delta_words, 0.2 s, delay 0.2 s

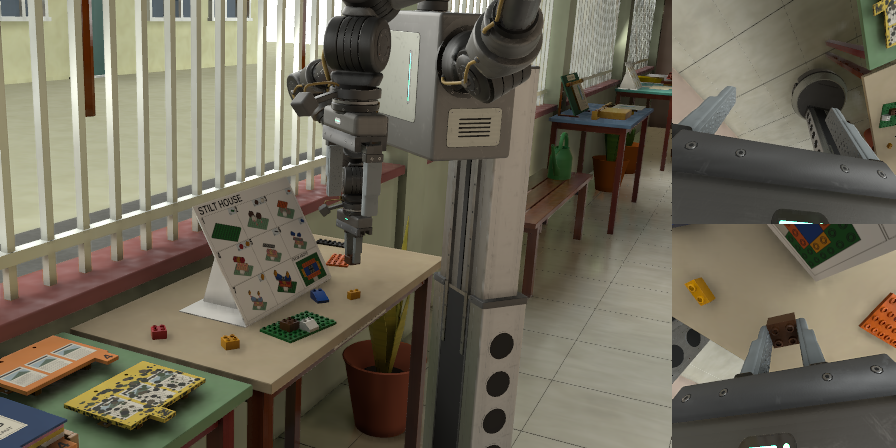R 69 651 2096, 0 100 1, -50 0 87, 30. L 31 259 1115, 0 100 0, -39 0 92, 110. Base. Camera 725, 1 26 97, 100 -4 0

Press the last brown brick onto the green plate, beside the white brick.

R left 33 up 1 near 97 ccw 6 close 30 L right 0 B500500500
